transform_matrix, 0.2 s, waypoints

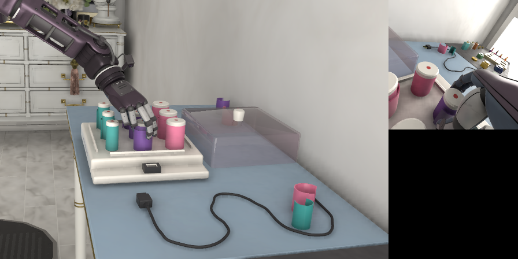R 435 -578 81, 30 0 -95, 39 -91 12, 49, tips 13 8 104, 20 70 106, 5 70 105, -8 34 49, -18 34 45. Base. Camera 249 -1611 418, 27 92 -30, 96 -26 7
matrix: 0.871 0.390 0.299 0.435 0.408 -0.913 0.003 -0.578 0.274 0.120 -0.954 0.081; gripper: 0.049; thumb: 0.013 0.008 0.104; index: 0.020 0.070 0.106; middle: 0.005 0.070 0.105; ring: -0.008 0.034 0.049; little: -0.018 0.034 0.045
base: 0.000 0.000 0.000

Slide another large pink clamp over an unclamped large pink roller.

matrix: 0.871 0.390 0.300 0.435 0.408 -0.913 0.003 -0.578 0.275 0.120 -0.954 0.107; gripper: 0.050; index: 0.020 0.071 0.105; middle: 0.005 0.071 0.105; ring: -0.008 0.034 0.051; little: -0.018 0.033 0.049
